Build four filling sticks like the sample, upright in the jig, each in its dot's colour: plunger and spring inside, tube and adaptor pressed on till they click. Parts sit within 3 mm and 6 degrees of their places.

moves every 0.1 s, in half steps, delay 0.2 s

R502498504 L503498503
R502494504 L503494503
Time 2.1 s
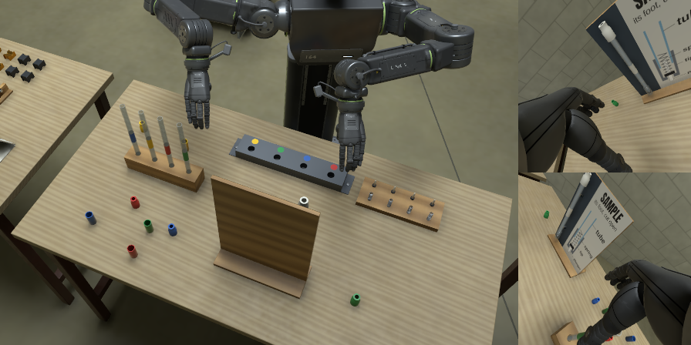C555 R467742471500600500502500400081t513490603i518589604m503590605r489590602l476588586e433716560 L555747440500600500498500600081t513510603i518411604m503410605r489410602l476412586e625707494

R502482504e499484498 L503482503e497486499
R502466504e499466498 L501466502e497468499
R503448503e501448497 L501448502e497450499
R503434503e502436499 L502436504e496442500
R503432503e504434498 L503432503e498442501
R501436502e502440499 L503436503e498444501
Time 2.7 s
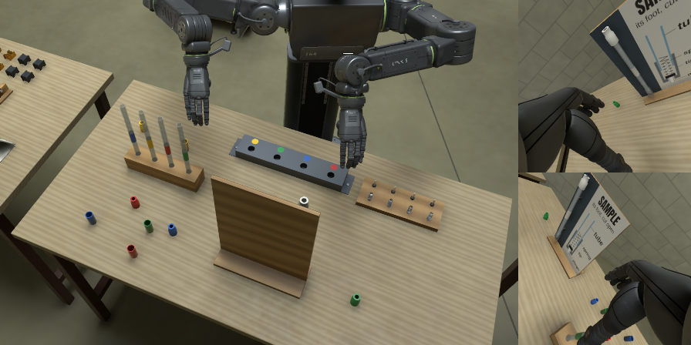C555 R467738472500600500502500400081t513490603i518589604m503590605r489590602l476588586e433712560 L555742440500600500498500600081t513510603i518411604m503410605r489410602l476412586e625702494

R501444502e501446497 L503444501e497448499
R501446502e499446498 L503446501e497448499
R502444504e500444500 L501444502e497446499
R503442503e500444500 L502442504e497446499
R504446505e499446498 L502446504e499448498
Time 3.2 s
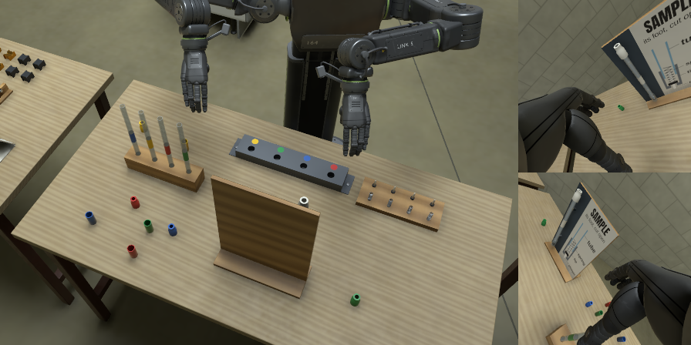C555 R467725471500600500502500400081t513490603i518589604m503590605r489590602l476588586e434699560 L555730440500600500498500600081t513510603i518411604m503410605r489410602l476412586e625691494

R503456503e497454497 L503456503e501452497
Re497470499 Le501468497
hold
R502496504
hold
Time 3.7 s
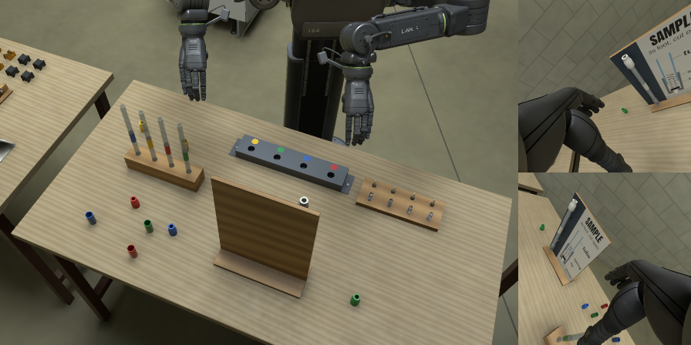C555 R467715471500600500502500400081t513490603i518589604m503590605r489590602l476588586e433689560 L555720440500600500498500600081t513510603i518411604m503410605r489410602l476412586e625680494

hold
hold
L502498506
L501506506503504501500
L498522510507512501500e507526491
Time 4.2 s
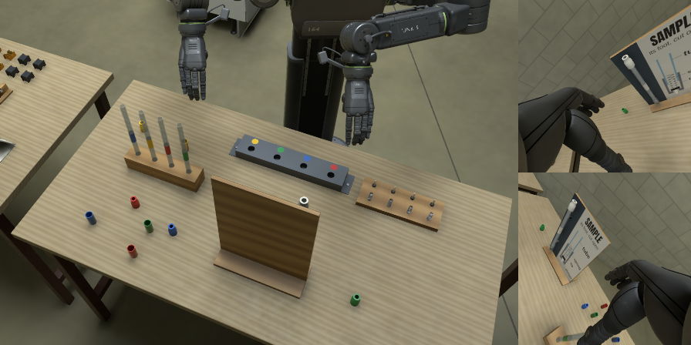C555 R467715472500600500502500400081t513490603i518589604m503590605r489590602l476588586e433689560 L555720440500600500498500600081t513510603i518411604m503410605r489410602l476412586e625680494

L496542517512522502500e513546484
L495560524516532502500e522570480
L496578532519542503500e528590479
L499592538522550506500e536612482
L504602544522556510500e543638488
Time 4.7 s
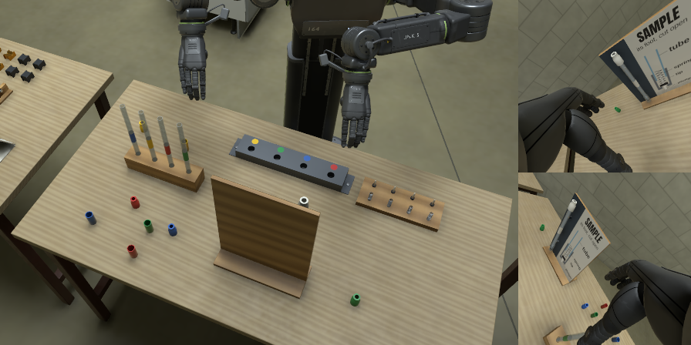C555 R467715472500600500502500400081t513490603i518589604m503590605r489590602l476588586e433689560 L554726443500600506508494600081t513510603i518411604m503410605r489410602l476412586e627686492

L510606548520560515500e548652499
L520610550514562518500e550668515
L533614551511562519500e554670533
L546614552504558520500e556672554
L560616553498554520500e559666575
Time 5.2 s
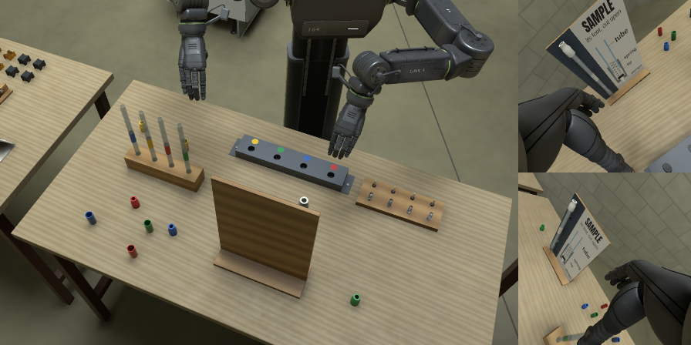C555 R467715471500600500502500400081t513490603i518589604m503590605r489590602l476588586e433689560 L554746451498598520546483587081t513510603i518411604m503410605r489410602l476412586e636713490

L572614552491548519500e558658595
L581612552487542514500e558640608
L588610553482536510500e553622619
L593604554480530504500e551600622
L593594554480526498500e545580620
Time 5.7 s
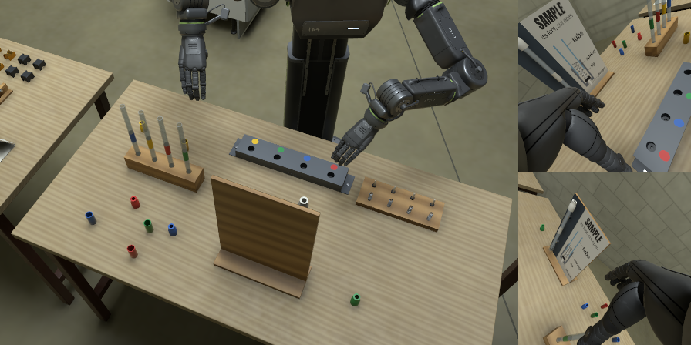C555 R467715471500600500502500400081t513490603i518589604m503590605r489590602l476588586e433689560 L565769461493598519577493564081t513510603i518411604m503410605r489410602l476412586e648746505

L588582553480524493500e539558611
L581570550481520491500e534542599
L570558546485518491500e528528584
L556544539488514492500e522518567
L541530528492510492500e514510546
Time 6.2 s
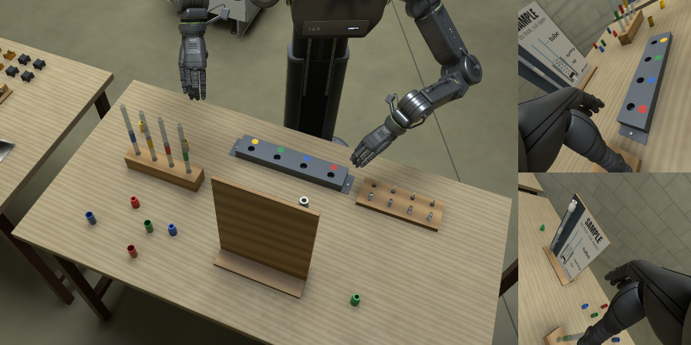C555 R467715472500600500502500400081t513490603i518589604m503590605r489590602l476588586e433689560 L584788471495600506588501548081t513510603i518411604m503410605r489410602l476412586e658762529

L525516518495506493500e509506526
hold
hold
L501500502500500500500
L501500502
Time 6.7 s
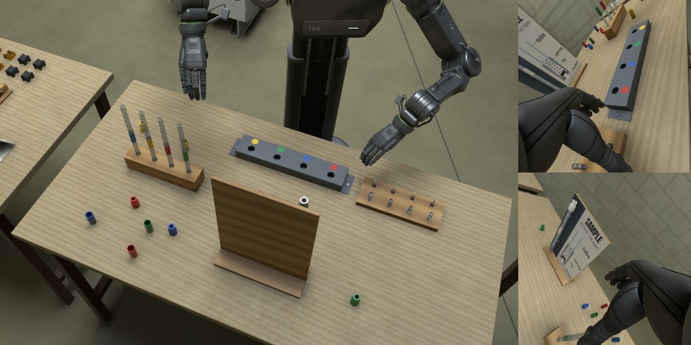C555 R468715472500600500502500400081t513490603i518589604m503590605r489590602l476588586e433689560 L592794476500600500591500542081t513510603i518411604m503410605r489410602l476412586e661765539

hold
hold
R501498517e502494514
R501498532e504488533
R501498558e507484562
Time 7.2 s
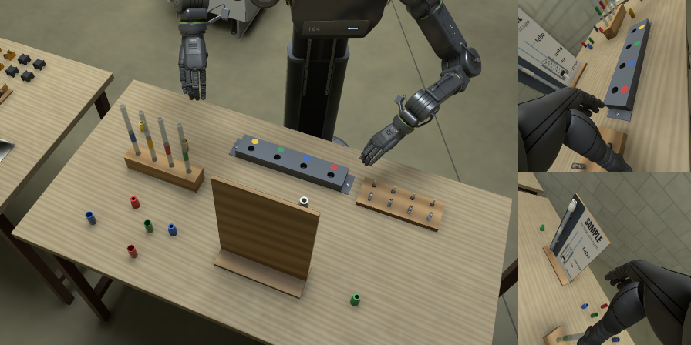C555 R467715472500600500502500400081t513490603i518589604m503590605r489590602l476588586e433689560 L592795476500600500591500542081t513510603i518411604m503410605r489410602l476412586e661765539

R501498582e514480588
R499498598
R499498603
R498498592e526496600
R499498574e522506576
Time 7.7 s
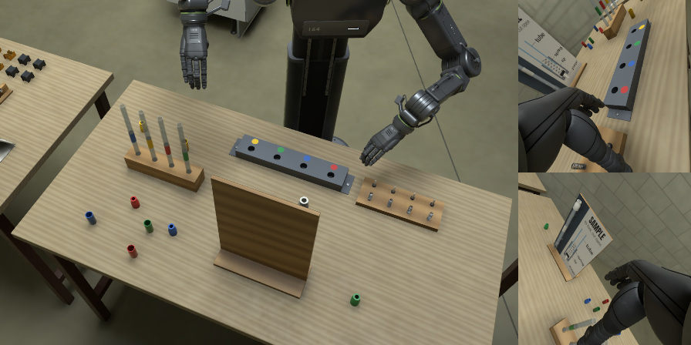C555 R467715481500600500502500400081t513490603i518589604m503590605r489590602l476588586e435686573 L592795476500600500591500542081t513510603i518411604m503410605r489410602l476412586e661765539

R500500550
hold
hold
R502498504
hold
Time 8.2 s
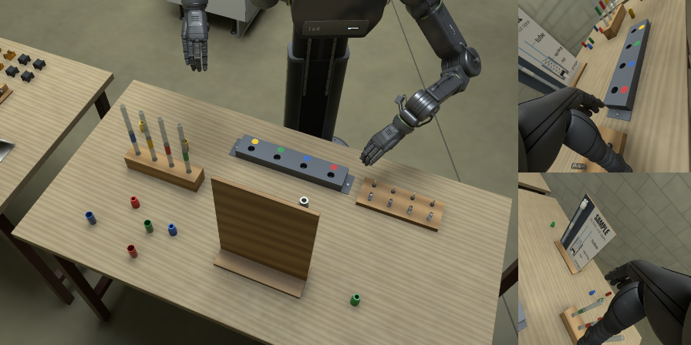C555 R467715497500600500502500400081t513490603i518589604m503590605r489590602l476588586e440686589 L592795476500600500591500542081t513510603i518411604m503410605r489410602l476412586e661765539

hold
hold
hold
R502496506
hold
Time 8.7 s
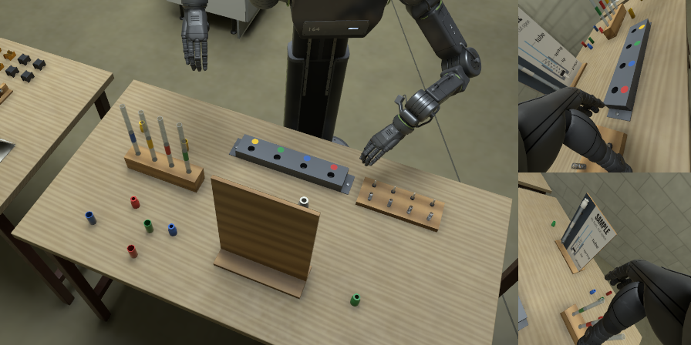C555 R467715497500600500502500400081t513490603i518589604m503590605r489590602l476588586e440686589 L592795476500600500591500542081t513510603i518411604m503410605r489410602l476412586e661765539

hold
hold
hold
hold
R506500504500500496500
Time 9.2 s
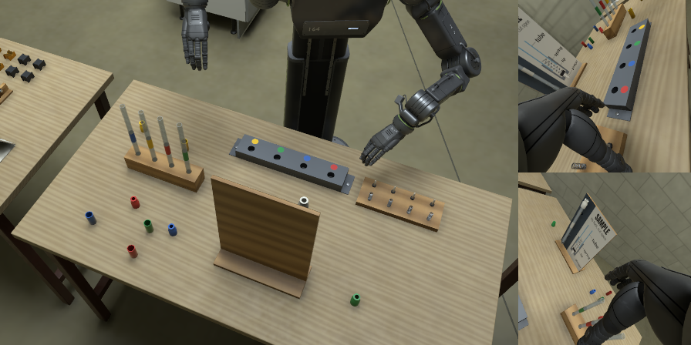C555 R467715497500600500502500400081t513490603i518589604m503590605r489590602l476588586e440686589 L592795476500600500591500542081t513510603i518411604m503410605r489410602l476412586e661765539

R515504504502500488500
R527508506504500479500e501498502
R541512509505502467500e502500504
R554514509507504456500e501500508
R566512511510508441500e501504508
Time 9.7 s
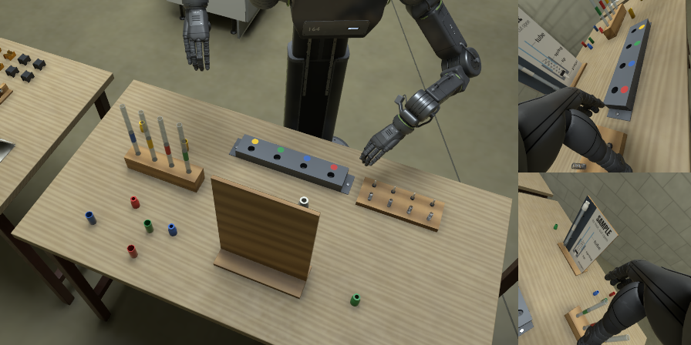C555 R468715497504600501502501400081t513490603i518589604m503590605r489590602l476588586e439686589 L592795476500600500591500542081t513510603i518411604m503410605r489410602l476412586e661765539

R575506511511512430500e502504510
R580498509514518416500e503504512
R581486506518526405500e504504514
R575472498521534393500e504506514
R561458489526544384500e505506517
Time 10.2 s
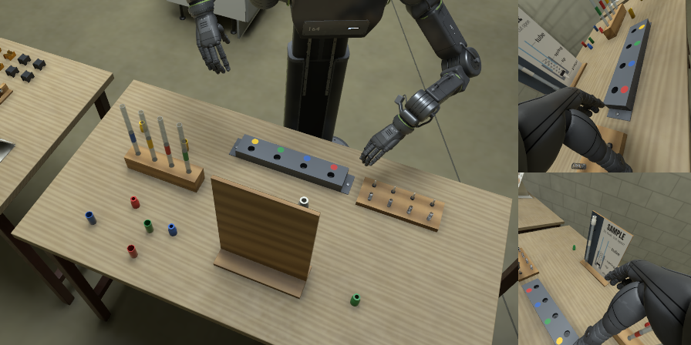C555 R483717499545589506498508400081t513490603i518589604m503590605r489590602l476588586e440687590 L592795476500600500591500542081t513510603i518411604m503410605r489410602l476412586e661765539

R540448476531554375500e505508517
R510446463540566370500e506508519
R477454451546576365500e506510519
R440474443555586361500e507510521
R407502442563594359500e508512523
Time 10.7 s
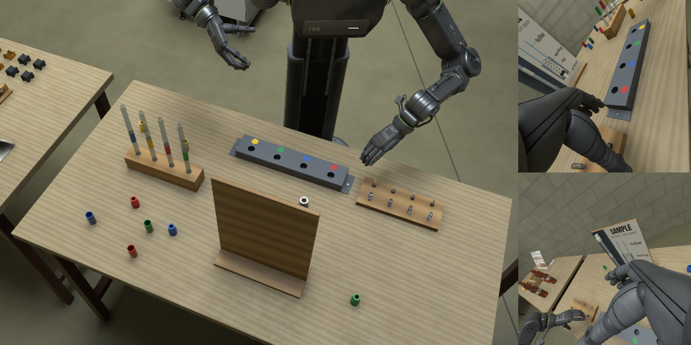C555 R496709496593537497485530406081t513490603i518589604m503590605r489590602l476588586e441688593 L592795476500600500591500542081t513510603i518411604m503410605r489410602l476412586e661765539

R386532449573596357500e509510520
R384552463578590357500e508512518
R397560479575580356500e506512515
R418556492570566354500
R441552499565556354500
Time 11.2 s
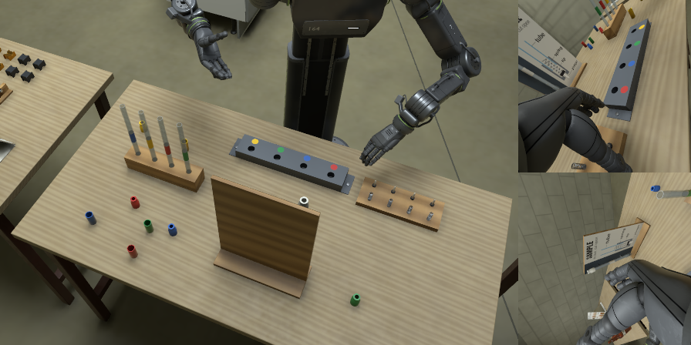C555 R481704483568461438492580440081t513490603i518589604m503590605r489590602l476588586e442690597 L592795476500600500591500542081t513510603i518411604m503410605r489410602l476412586e661765539

R461550506560550352500
R478548510557544354500
R492540512553540355500e500514504
R507528512549534357500e499510503
R520512511546530358500
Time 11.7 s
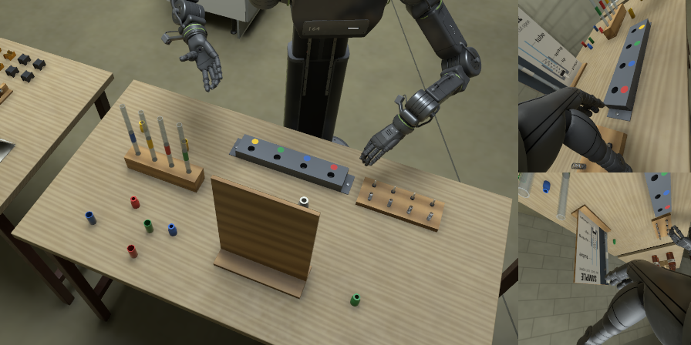C555 R463717480484476404568568472081t513490603i518589604m503590605r489590602l476588586e443693600 L592795476500600500591500542081t513510603i518411604m503410605r489410602l476412586e661765539

R532498508540526361500
R541488509538522366500e497512497
R545478509536518371500e497510497
R550470511538510377500e496510495
R554458518542498397500
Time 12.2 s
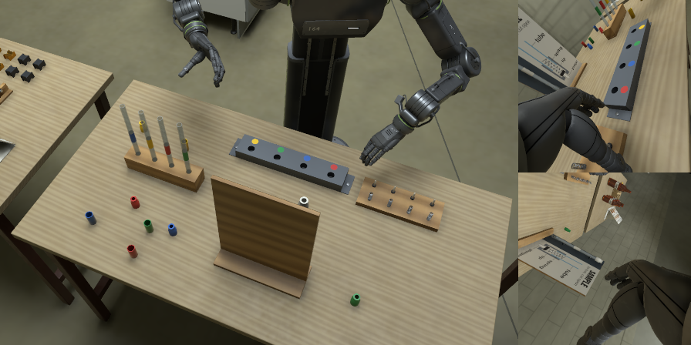C555 R465722482469536412592491463081t513490603i518589604m503590605r489590602l476588586e442695600 L592795476500600500591500542081t513510603i518411604m503410605r489410602l476412586e661765539

R549456529544482440500
R534464538540470487500e499486494
R511480541534466524500e499484492
R490492542530470544500e499486494
R475496537528478549500e500482489
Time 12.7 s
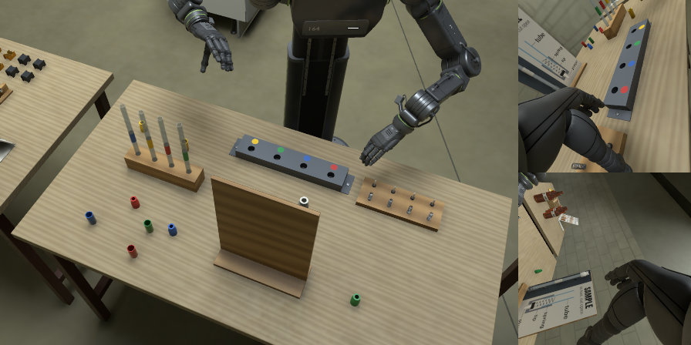C555 R475717485501569427574450454081t513490603i518589604m503590605r489590602l476588586e442694599 L592795476500600500591500542081t513510603i518411604m503410605r489410602l476412586e661765539

R467496534525486548500e501482493
R465496530523492542500e501484493
R467494525519496533500e500488496
R472494521516498526500e501488497
R480496515510500518500e501492497
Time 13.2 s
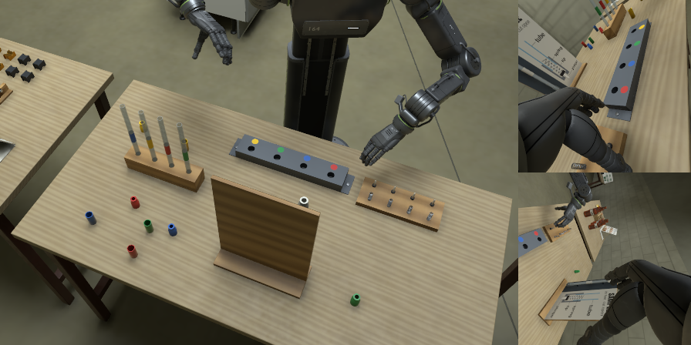C555 R472716493491581443590482461081t513490603i518589604m503590605r489590602l476588586e442691598 L592795476500600500591500542081t513510603i518411604m503410605r489410602l476412586e661765539

R489498509
R496498506502500506500
hold
hold
hold
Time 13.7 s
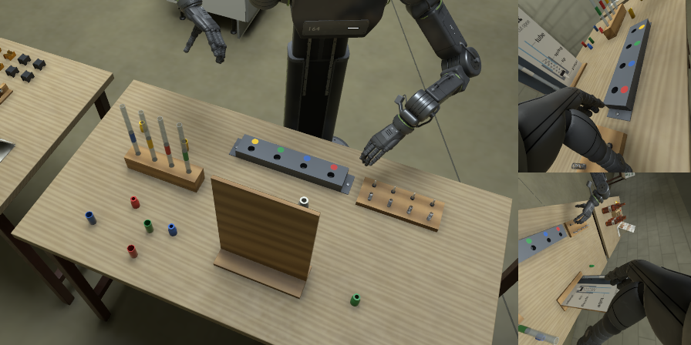C555 R467715497479584450592499461081t513490603i518589604m503590605r489590602l476588586e442690597 L592795476500600500591500542081t513510603i518411604m503410605r489410602l476412586e661765539

B500500501
B504500508
B510500521
B518499537
B525499551
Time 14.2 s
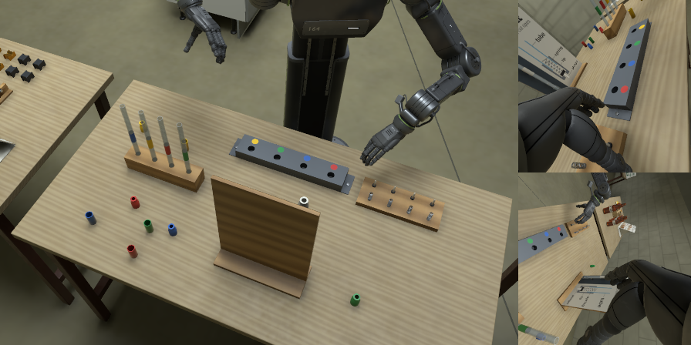C555 R468715496479584450592500462081t513490603i518589604m503590605r489590602l476588586e442689596 L593795476500600500591500542081t513510603i518411604m503410605r489410602l476412586e661765539

B530500562
B533500570
B535500574
B536500574
B534501570
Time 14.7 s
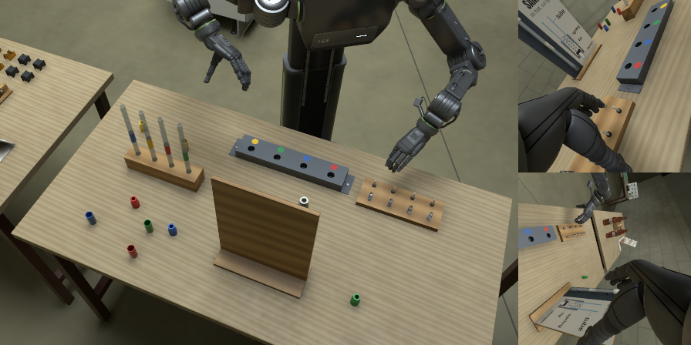C555 R482715471488584447597500477081t513490603i518589604m503590605r489590602l476588586e442689560 L609795472500600500582500557081t513510603i518411604m503410605r489410602l476412586e668765546

B530500563
B525500553
B519500539
B511500524
hold
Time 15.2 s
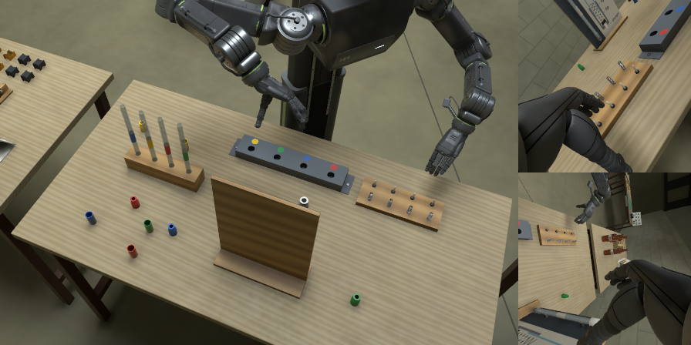C555 R517715435502584446600500504081t513490603i518589604m503590605r489590602l476588586e451689517 L638795470500600500565500576081t513510603i518411604m503410605r489410602l476412586e674765557

hold
hold
hold
hold
hold
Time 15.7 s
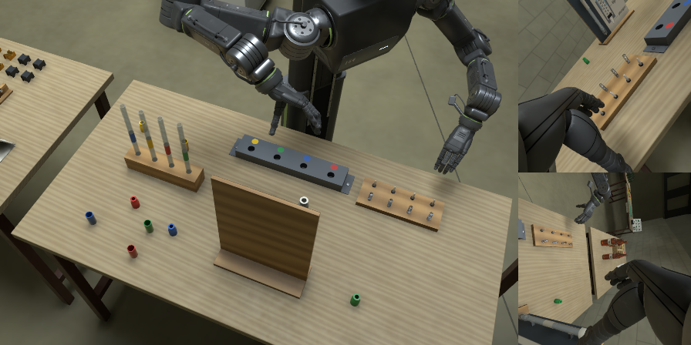C555 R522715432505584446600500508081t513490603i518589604m503590605r489590602l476588586e454690510 L642794472500600500561500579081t513510603i518411604m503410605r489410602l476412586e675765559

hold
hold
hold
Rm500498500
Ri498500500m500483498r500489501l500497502
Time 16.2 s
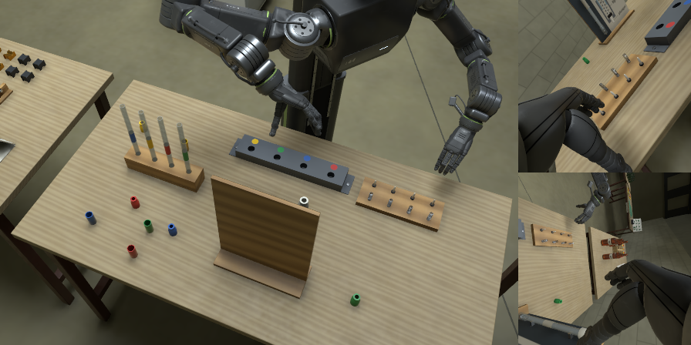C555 R522715432504584446600500508081t513490603i518589604m503590605r489590602l476588586e454689509 L643795471500600500561500579081t513510603i518411604m503410605r489410602l476412586e675765559

Ri496500500m500460486r500467495l501480506
Ri496500500m501452466r501448474l505453495
Ri497500500m502466461r502456458l506448471
Rm502486471r502478459l504467461
Rr500496477
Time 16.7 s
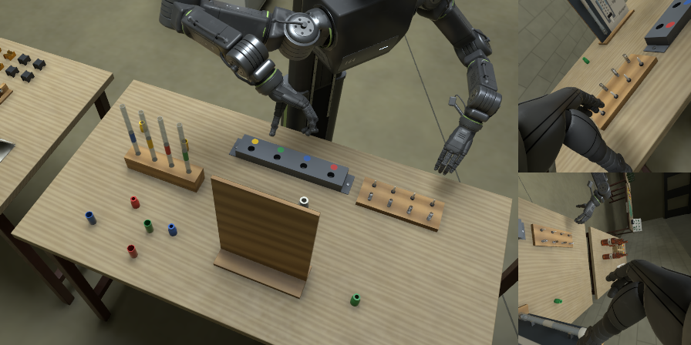C555 R522715432504584446600500508072t513490603i515589604m503560598r489567601l477575591e454689509 L643795471500600500561500579081t513510603i518411604m503410605r489410602l476412586e675765559

Rr500500492l500500489
Rt500501500i500499500m500500499r500500498l500501495
R490496501500510500500t500506501i500494501
R474494500500526500500t500512501i500489501
R452490499500540500500t500515501i500485501
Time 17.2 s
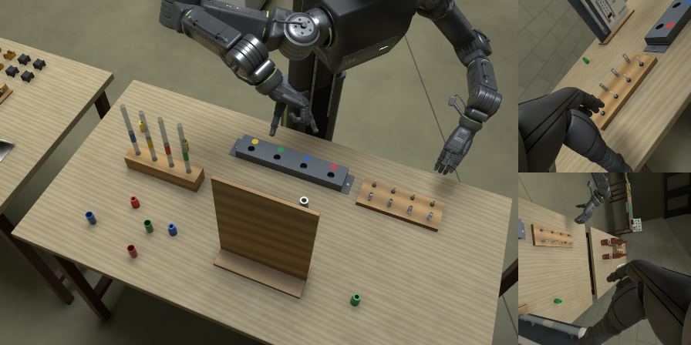C555 R522715432504584446600500508060t513490603i513588604m506537563r491534556l482532553e454689509 L642795471500600500561500579081t513510603i518411604m503410605r489410602l476412586e675765559

R430486499500546500500t500513500i500486500e510490559
R408482495500550500500t500512500i500488500l501500500
R392480492500550500500t500507500i500494500e515488565
R380486491500550502500t500501500i500499500e519480564
R376496491500550502500t500501500i500498500e522478558
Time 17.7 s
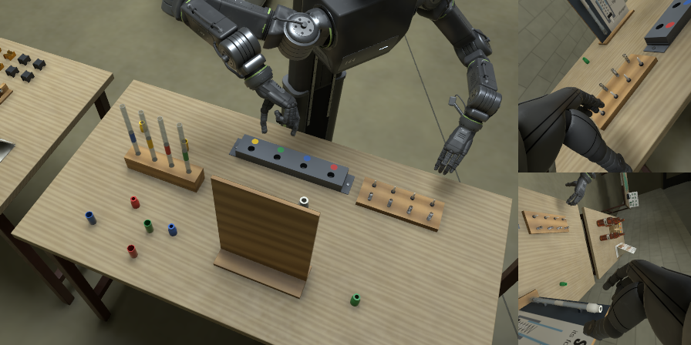C555 R512713431492584447599500484033t513508604i513569605m505537562r491534556l482533550e456687518 L643795471500600500561500579081t513510603i518411604m503410605r489410602l476412586e675765559

R378512491500550502500t501514498i501485498m500500498r500500498l500500498e520480550
R380530491500550502500t500502500i500498500m500499500r500500499l500500499e519482541
R384546492500550502500t499500500m500500501r500500501e516486531
R388558492500550502500t499495501m500500501r500500501l500500501e509496521
R394568492500550502500e503502512
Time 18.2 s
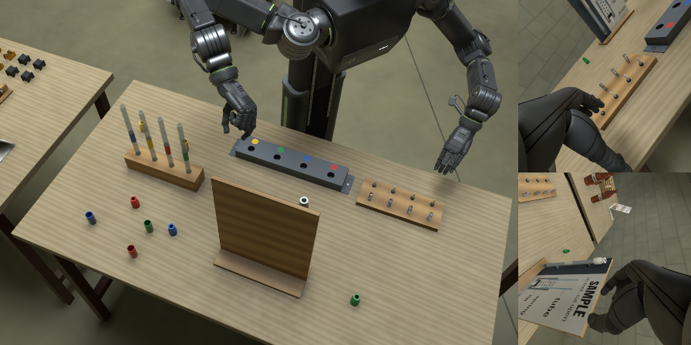C555 R487714428474584453587500451017t513518604i514558604m505537561r492534554l482533549e459684530 L642795471500600500561500579081t513510603i518411604m503410605r489410602l476412586e675765559

R400576491500550502500t500499500e500500502
R404582491500550502500e503484490
R408588491500550502500
R412592494500550502500
R416594494500548502500e493490461
